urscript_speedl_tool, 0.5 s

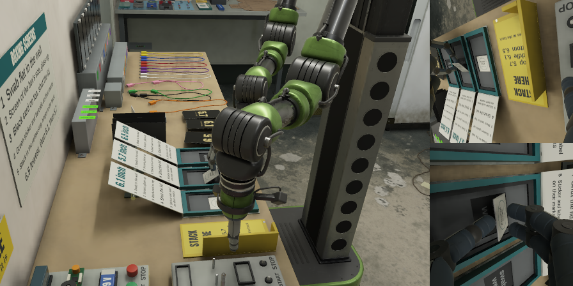R 36 623 949, -59 76 -27, -77 -64 -10, 13, tips 0 -15 145, 12 14 146, -12 14 146. L 76 521 647, 14 77 63, -18 64 -75, 126, tips 0 75 145, 12 -74 147, -12 -74 147. Base. Camera 1463, 2 50 87, 100 -5 0

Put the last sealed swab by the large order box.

speedl(in_tool([-0.017, 0.024, -0.066, 0.15, 0.13, -0.08]), a=5) # right
rq_move(229) # right
set_thumb([0.000, 0.000, 0.000]) # right
set_index([0.000, 0.000, 0.000]) # right
set_middle([0.000, 0.000, 0.000]) # right
speedl(in_tool([0.000, 0.000, 0.000, 0.00, 0.00, 0.00]), a=5) # left
rq_move(0) # left
set_thumb([0.000, 0.000, 0.000]) # left
set_index([0.000, 0.000, 0.000]) # left
set_middle([0.000, 0.000, 0.000]) # left
set_base([0.000, 0.000, 0.000])
